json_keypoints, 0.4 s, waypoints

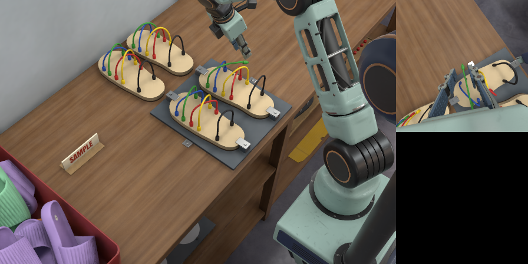R 520 -274 130, -12 -39 -91, -96 29 0, 36. Base. Camera -82 661 1191, 38 -46 -80, -77 -64 0
{"arm": {"points": [534.1, -226.9, 239.9, 546.7, -281.7, 130.3, 493.3, -265.7, 130.3]}, "base": [0.0, 0.0, 0.000]}

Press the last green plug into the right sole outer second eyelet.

{"arm": {"points": [533.5, -228.7, 233.7, 545.8, -283.4, 124.0, 492.4, -267.3, 124.2]}, "base": [0.0, -0.1, 0.000]}
